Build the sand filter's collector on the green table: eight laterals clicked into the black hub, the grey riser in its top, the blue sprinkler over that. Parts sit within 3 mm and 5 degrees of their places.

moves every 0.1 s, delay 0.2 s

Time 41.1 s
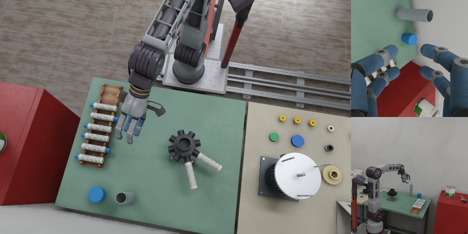C573 R460692296470572438475431432031t518477647i518524647m482523647r482477646e522650419

R461536543511496501500
R466540544511496499500
R472544544510496497500
R475546544509496495500
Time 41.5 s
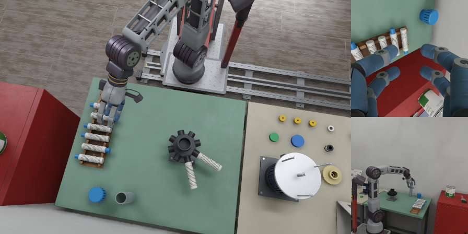C573 R441703313469579447482440422031t518477647i518524647m482523647r482477646e523650418

R478548543508496494500
R480549542508495493500
R482548539508495491500
R483543533507495490500
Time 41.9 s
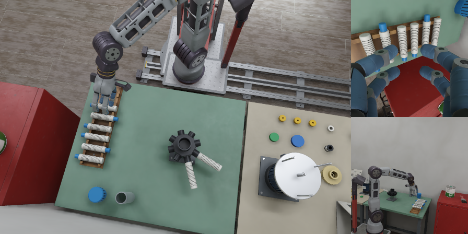C573 R431722331477586455484451415031t518477647i518524647m482523647r482477646e521649414

R488532521505496491500
R494521509504497494500
R498510501
R499504499501499499500
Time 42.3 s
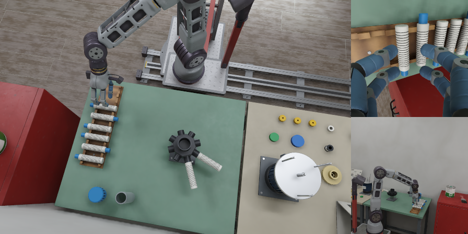C573 R425739344491592461484460410031t518477647i518524647m482523647r482477646e511650408

hold
R500500500
hold
R499505499
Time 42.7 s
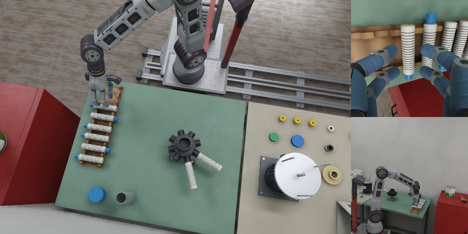C573 R424742344494593463485462409031t518477647i518524647m482523647r482477646e508650407

R497514498500501500500
R497522496500502500500
R498524493
R499521492
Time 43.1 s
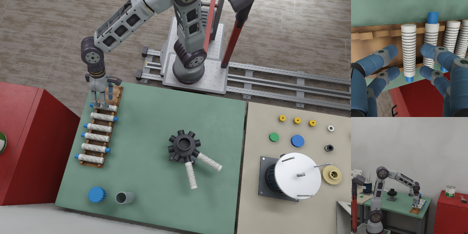C573 R424745344494593463484462409031t518477647i518524647m482523647r482477646e507650406

R499517493
R499510496
hold
R500501500
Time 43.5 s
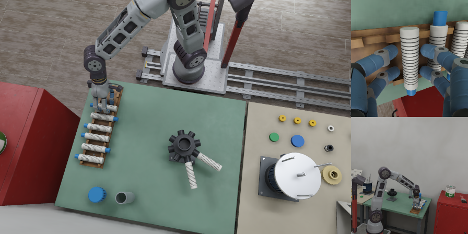C573 R423752341493593463483462409031t518477647i518524647m482523647r482477646e502651403

Rt500499500
hold
Rt500501500i500498500m500498500r500501500
Rt500504500i500495500m500495500r500505500
Ri500495500
Rt500505500i500495500m500495500r500505500
Rt500502500i500499500m500499500r500502500
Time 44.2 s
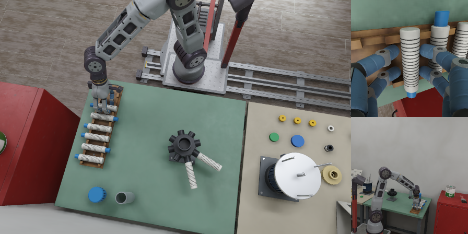C573 R423753341493593463483462409025t518480646i518521647m482521647r482479647e501651403

Rt500510496i500483493m500483493r500515494
Rt500524488i500463480m500463480r500534481
Rt500534479i500451465m500451465r500546467
R500499501
R500491502
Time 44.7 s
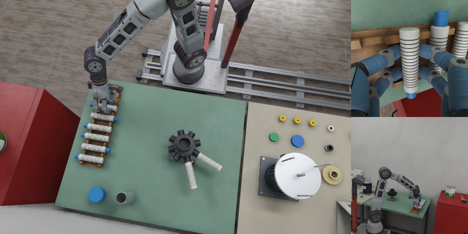C573 R423753341493593463483462409018t518484646i518518646m482518646r482484645e501651403

R502481502500501500500i500452465m500452465r500545467
R511471492497509498500t500533479i500451464r500546466
R521467479494517496500m500451464
R531471464490523494500
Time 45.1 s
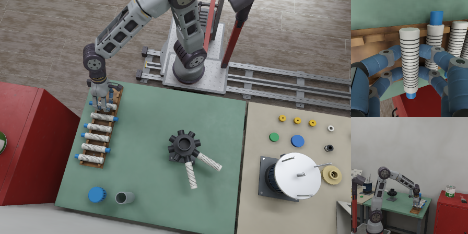C573 R424749341493593463482462409017t518484645i518518646m482518646r482484645e503651404

R537480455487526492500
R540487451486528487500
R539489451485529482500
R538491451486529477500
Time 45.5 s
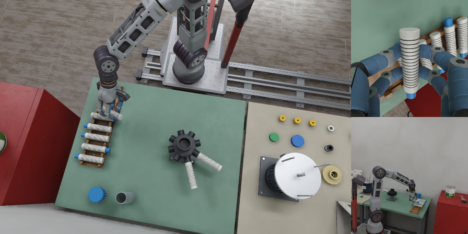C573 R436739326488588453451454426017t518485645i518518646m482518646r482485645e513649408

R538493452488529473500t500534479i500450463m500451463r500546465
R537495451491527468500
R536496451494526464500
R535497450498525460500
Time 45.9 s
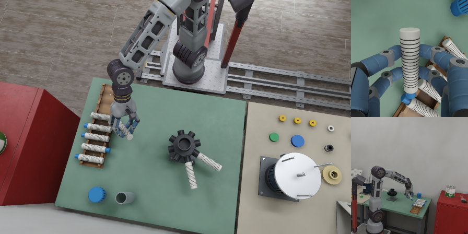C573 R450735309492582444418462456017t519485645i518518646m482518646r482485645e515649409

R535498451502523457500
R533501452507520455500
R532503454511517453500
R531506455515513453500
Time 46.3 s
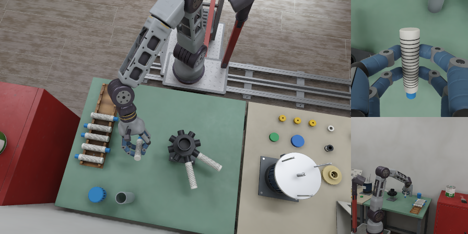C573 R467733287518578440402518493017t519485645i518518646m482518646r482485645e508650399

R531508457517509453500
R529512463517506457500
R527514472515504463500
R522514482510502477500
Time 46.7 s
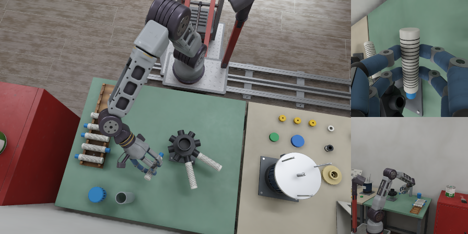C573 R480735270556566450432571518017t519485645i518518646m482518646r482485645e495657378

R516511490504500490500
R509506496
R504503499499500499500
hold
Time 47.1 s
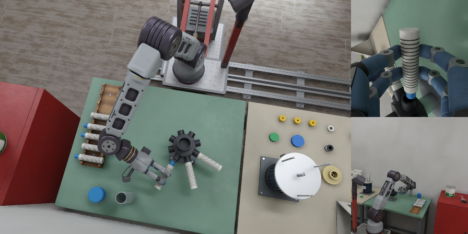C573 R489740264571555456454584529017t519485645i518518646m482518646r482485645e489665365

hold
hold
R500499501
R500497502
R500495503
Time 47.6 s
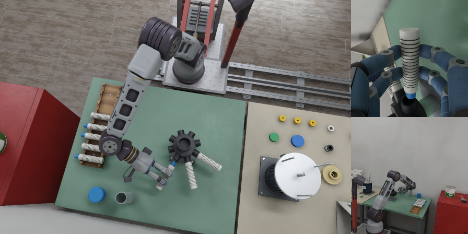C573 R489740264571554455454584528017t519485645i518518646m482518646r482485645e489665365

R500495503
R501495503
R502497504
R503499505
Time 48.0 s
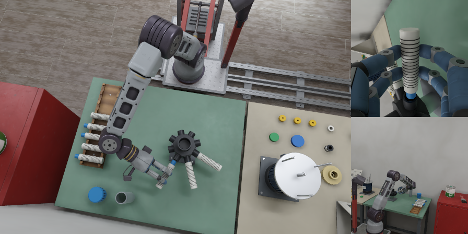C573 R490739265571554455454584528017t519485645i518518646m482518646r482485645e489664366

R503501505
R503500506
R504500507
R503499506500500501500
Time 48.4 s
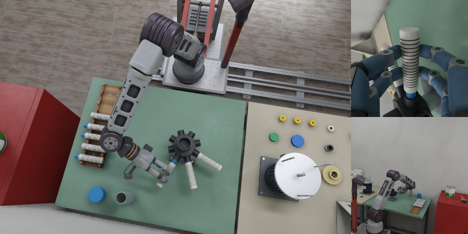C573 R491738266571554455454584528017t519485645i518518646m482518646r482485645e490663367

R503499506
R503499505
R503500505
R502500506
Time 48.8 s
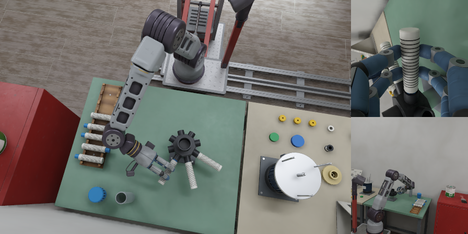C573 R492738269570554454454584528017t519485645i518518646m482518646r482485645e492662369

R503499507
R505499508
R506500510
R499499500500500500500
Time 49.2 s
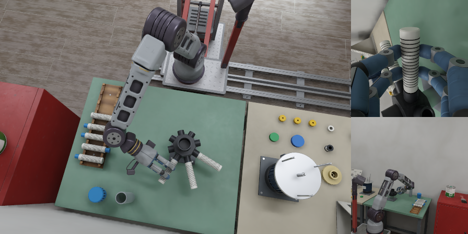C573 R492738269570554453454584528017t519485645i518518646m482518646r482485645e492661370

R499499500501499499500
hold
R500498501500499500500
hold
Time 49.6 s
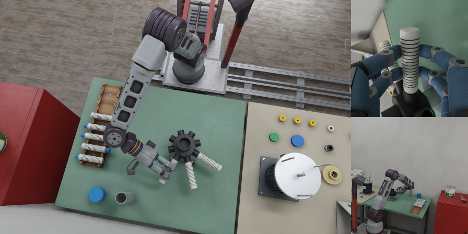C573 R493738269570554454454584529017t519485645i518518646m482518646r482485645e492661370

hold
R499499500500499499500
R499499498
hold
hold
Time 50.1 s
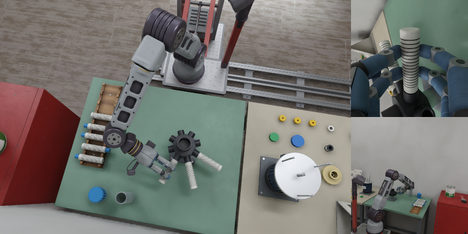C573 R492738269571554454454584529017t519485645i518518646m482518646r482485645e492661370

R499498499t500526486i500459476m500460476r500538477
R499498500t500510496i500484494m500484494r500515494
R499498501t500499500i500499500m500499500r500501500
R497497501i500500499m500500499r500499500
R492494504t500499500i500499500m500500499
R484490508500501502500i500499499m500499499r500500499
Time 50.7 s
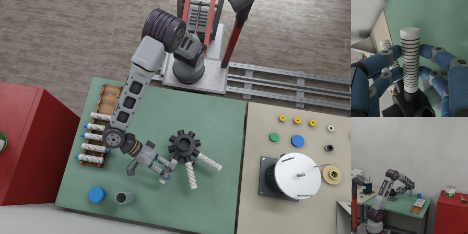C573 R492738269571554455454584528021t519483645i518520647m482520647r482483646e492661370

R472487520498504509500t500497500i500501500m500501500r500498500
R462488533496508518500t500496500i500503500m500503500r500495500
R456493543497514526500t500496501m500503501r500495501
R455499547500520529500t500497501i500502500r500496501
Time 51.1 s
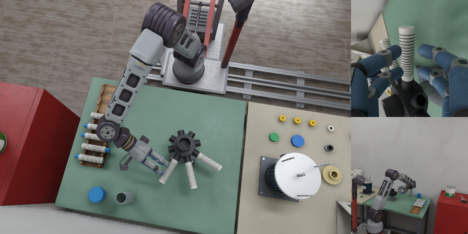C573 R486735273568557453451582529022t519482645i518520646m482520646r482483645e492660374

R454503548503525527500t500497501r500497501
R453504548505527522500i500501500m500501500
R452505548507529514500
R452504548508529507500
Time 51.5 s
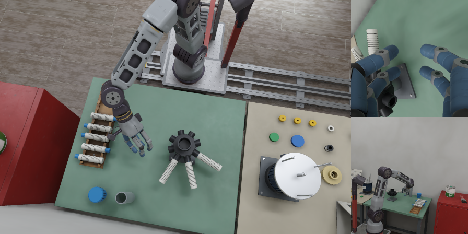C573 R465734292525575439434559546030t519477646i518523646m482523647r482477646e504651395

R452505547508531499500
R451505546509532494500
R450505547510533489500
R450504546511533486500
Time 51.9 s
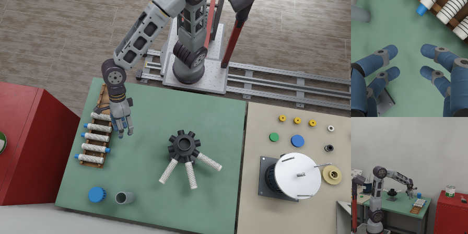C573 R445736311497582443455550574031t519476646i518524646m482524647r482477646e512650406

R453506543511531484500
R459508536511527484500
R473509522508518489500
R487509507505510495500
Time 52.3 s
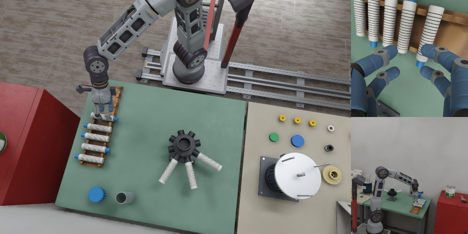C573 R426738330492590457499543590031t519476646i518524646m482524647r482476646e508650405

R497506499502504499500
hold
R500501500500501500500
hold
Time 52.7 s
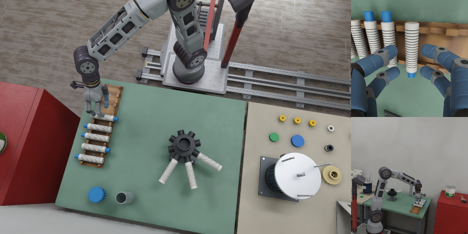C573 R421741333494593463514537592031t519476646i518524646m482524647r482476646e501651402

hold
R501509498500501500500
R502518495
R501525492499501499500
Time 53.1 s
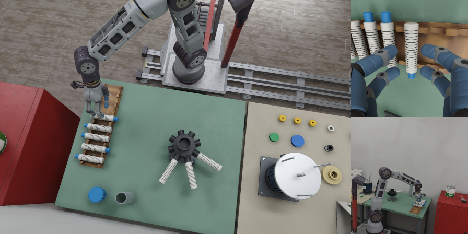C573 R421741333493593463515537592031t519476646i518524646m482524647r482476646e501651402

R500524491
R499521492
R499514494
R499508497
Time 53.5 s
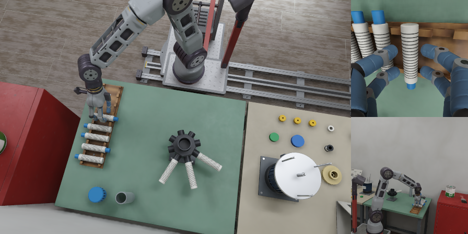C573 R421750330494593463517538591031t519476646i518524646m482524647r482476646e498652399

hold
hold
hold
Rt500503500i500497500m500497500r500503500
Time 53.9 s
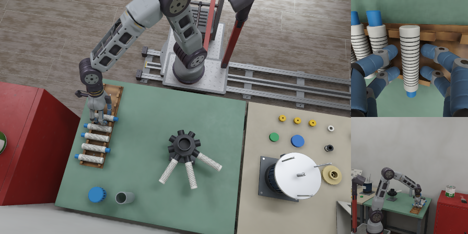C573 R421753329494593463517538591031t519476646i518524646m482524647r482476646e496652398

Rt500505500i500496500m500495500r500505500
Ri500496500
Rt500504500i500496500m500495500r500505500
Rt500504500i500496500m500495500r500504500
Rt500501500i500499500m500498500r500501500
Rt500515493i500478490m500478490r500522490
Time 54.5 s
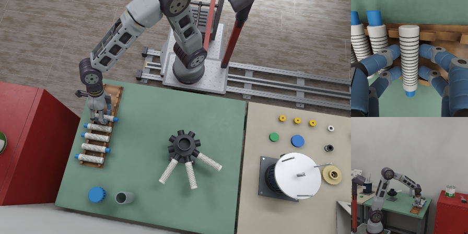C573 R421753329494593463517538591022t519482647i518520647m482519647r482481647e496652398

Rt500528485i500461477m500461476r500539476
R500495501t500532481i500456471m500455470r500545470
R500485503t500532481i500456471m500456470r500545469
R509476497496499505500t500534479i500454468m500454468r500547467
R524474484489496512500i500453467m500453467r500547466
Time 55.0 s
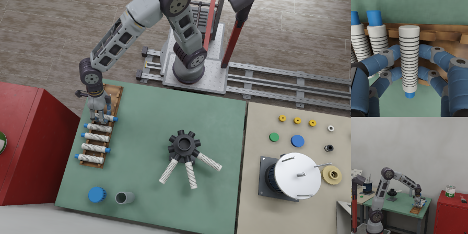C573 R421753329494593463517538591017t519484645i518517645m482517645r482483645e496652398

R540478469483492518500m500453466r500547465
R549486459481489519500t500534479
R553493454482487515500
R553496452485485509500
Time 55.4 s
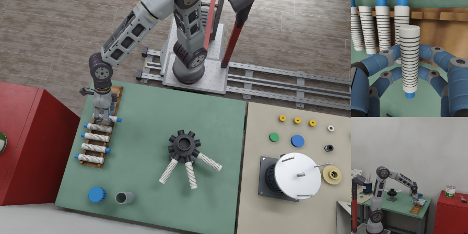C573 R429743323484586451506551586016t519484645i518517645m482517645r482484645e508650405

R552496451487484501500
R552495450489483493500
R550495452490483487500
R548495456492484482500
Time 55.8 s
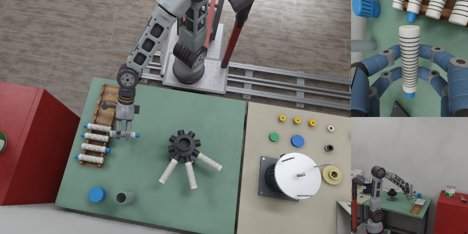C573 R447741306481572433484565574016t519484645i518517645m482517645r482484645e515649408

R540497468494488482500
R530500484497493488500
R518502496498497494500
hold
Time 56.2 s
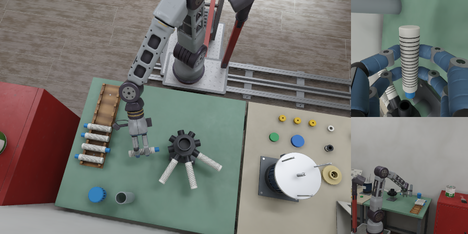C573 R469739287512564424484577562016t519484645i518517645m482517645r482484645e510650401

hold
R500500500
hold
hold
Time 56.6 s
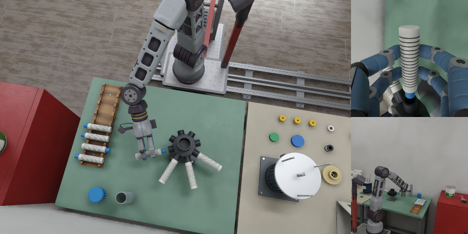C573 R474739286517561423486579560016t519484645i518517645m482517645r482484645e509650400

R502499500500499500500
R505499500500498501500
R506499500500498501500
R506499501
R506499501
R506500502
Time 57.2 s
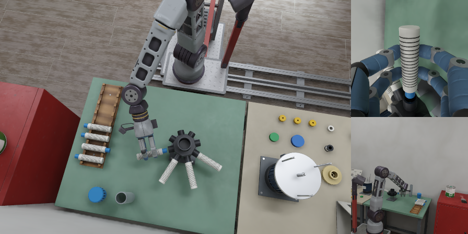C573 R475739286518562423485579560016t519484645i518517645m482517645r482484645e510650400

R506501502
R505500502
R506500501
R506500501
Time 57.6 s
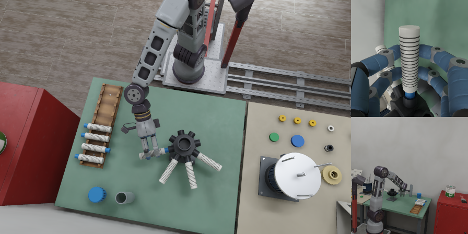C573 R477739287518562423485579560016t519484645i518517645m482517645r482484645e511650402

R506500501
R505500501
R506500501
R506500501
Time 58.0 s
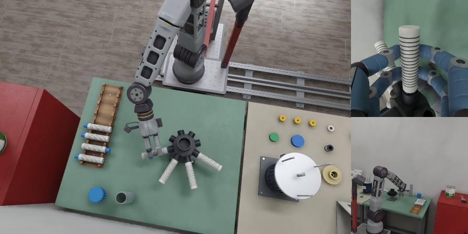C573 R480739287518562423485579560016t519484645i518517645m482517645r482484645e512650403

R508500502
R509500502
R510500502
R512500502
